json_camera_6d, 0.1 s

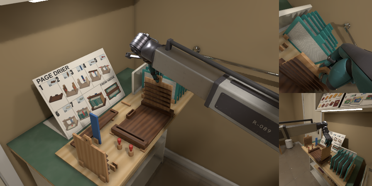R 91 -67 951, 19 88 44, 55 -46 70, 3, tips 15 36 122, 23 54 121, 7 54 122, -8 28 64, -17 31 57. Base. Camera 695, 2 -82 -57
{"arm": {"position": [0.091, -0.067, 0.951], "rotation": [-0.814, -0.110, 0.570, 0.549, -0.463, 0.696], "gripper": 0.003, "thumb": [0.015, 0.036, 0.122], "index": [0.023, 0.054, 0.121], "middle": [0.007, 0.054, 0.122], "ring": [-0.008, 0.028, 0.064], "little": [-0.017, 0.031, 0.057]}, "base": [0.000, 0.000, 0.000]}

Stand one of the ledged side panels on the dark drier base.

{"arm": {"position": [0.090, -0.063, 0.954], "rotation": [-0.814, -0.109, 0.570, 0.549, -0.462, 0.696], "gripper": 0.000, "thumb": [0.016, 0.054, 0.115], "index": [0.022, 0.048, 0.119], "middle": [0.005, 0.044, 0.117], "ring": [-0.008, 0.029, 0.063], "little": [-0.016, 0.030, 0.058]}, "base": [0.000, 0.000, 0.000]}
